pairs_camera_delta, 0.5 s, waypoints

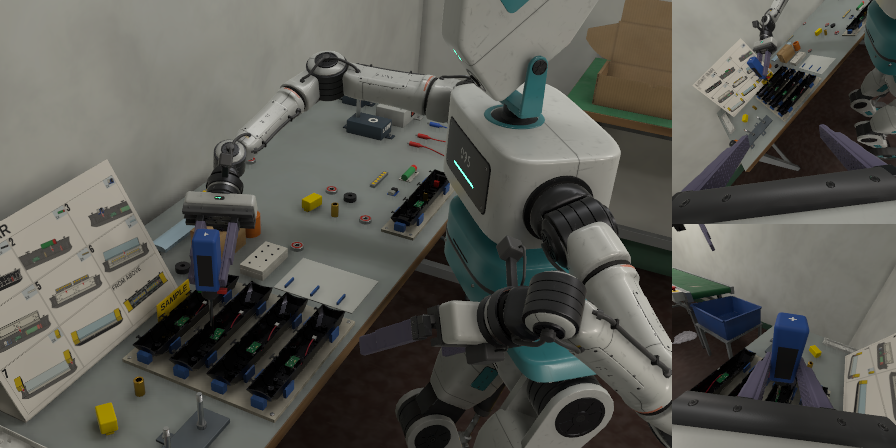R -224 92 1471, -8 83 -55, -100 -6 6, 42. L 100 163 1127, -55 29 79, 83 10 54, 128. Base. Camera 1009, 3 -85 -52

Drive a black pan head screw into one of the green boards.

R: position x=+0 y=+6 z=+5 rotation rx=+0.4 ry=+0.4 rz=-0.1 grip=-10 | L: position x=-1 y=+0 z=+0 rotation rx=+0.0 ry=+0.0 rz=-0.1 | base forward=+0 left=+0 turn_left=+0.0
